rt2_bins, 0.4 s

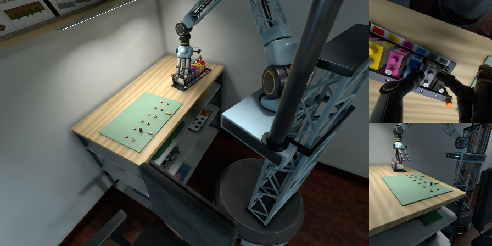R 744 -19 926, -4 6 -100, -56 82 7, 26, tips 0 -26 176, 30 116 165, 0 24 178, -30 114 166. Base. Camera -237 684 1606, 60 -38 -70, -61 -79 -9

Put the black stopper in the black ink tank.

0 119 151 142 128 128 128 209 128 128 128 128 130 126 128 128 128 128 132 124 128 128 128
